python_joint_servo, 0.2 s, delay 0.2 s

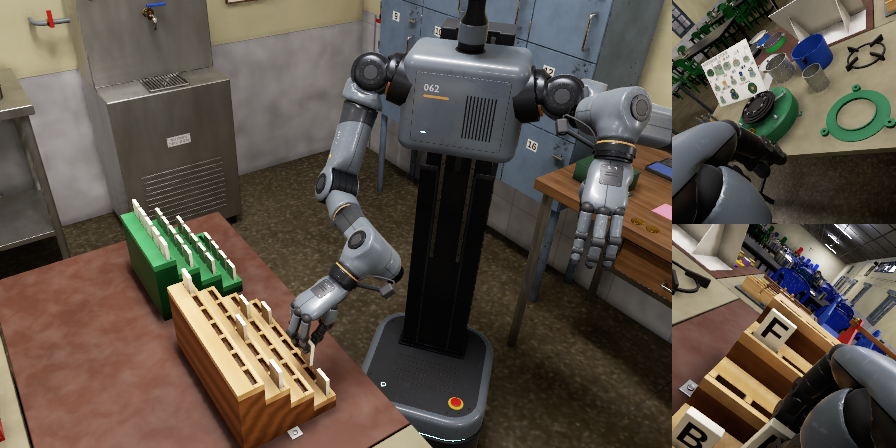R joints 26 13 -33 83 -25 -82 76, 658 -176 109, 21 -15 -97, 77 -59 26, 2, tips 16 36 123, 24 55 124, 6 54 124, -13 40 62. L joints 27 82 -7 133 69 -84 51, 519 278 379, 0 0 -100, -100 0 0, 96, tips 17 13 122, 29 -106 123, 6 -107 125, -18 -107 121. Torso joints 712. Camera 1431 130 954, -79 -26 -56, -32 95 1
right.servo_j([0.454, 0.234, -0.570, 1.445, -0.429, -1.428, 1.324])
right.gripper.move(0.002)
right.move_thumb(0.016, 0.036, 0.123)
right.move_index(0.024, 0.055, 0.124)
right.move_middle(0.006, 0.054, 0.124)
right.move_ring(-0.013, 0.040, 0.062)
left.servo_j([0.466, 1.432, -0.122, 2.315, 1.211, -1.471, 0.890])
left.gripper.move(0.096)
left.move_thumb(0.017, 0.013, 0.122)
left.move_index(0.029, -0.106, 0.123)
left.move_middle(0.006, -0.107, 0.125)
left.move_ring(-0.018, -0.107, 0.121)
torso.move(0.712)

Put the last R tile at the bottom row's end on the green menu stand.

right.servo_j([0.271, 0.371, -0.498, 1.738, -0.393, -1.462, 1.231])
right.gripper.move(0.000)
right.move_thumb(0.022, 0.073, 0.104)
right.move_index(0.023, 0.036, 0.116)
right.move_middle(0.006, 0.039, 0.115)
right.move_ring(-0.013, 0.041, 0.057)
left.servo_j([0.464, 1.433, -0.120, 2.315, 1.212, -1.471, 0.890])
